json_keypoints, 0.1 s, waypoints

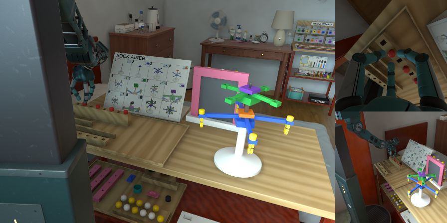R 578 116 880, 0 9 -100, 0 -100 -9, 31, tips 0 -24 152, 21 12 152, -20 12 152. Base. Camera -529 -294 1340, 91 1 -42, 3 -100 3
{"arm": {"points": [578.0, 105.8, 999.4, 578.1, 141.8, 882.1, 578.1, 91.0, 877.6], "thumb": [0.0, -23.6, 152.2], "index": [21.2, 12.2, 152.3], "middle": [-20.1, 11.6, 152.4]}, "base": [0.0, 0.0, 0.000]}

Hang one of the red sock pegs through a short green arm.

{"arm": {"points": [577.4, 106.8, 992.3, 577.5, 139.5, 874.7, 577.3, 94.7, 870.8], "thumb": [0.0, -19.6, 152.3], "index": [17.2, 10.2, 152.3], "middle": [-16.1, 9.6, 152.4]}, "base": [-0.1, 0.0, 0.000]}
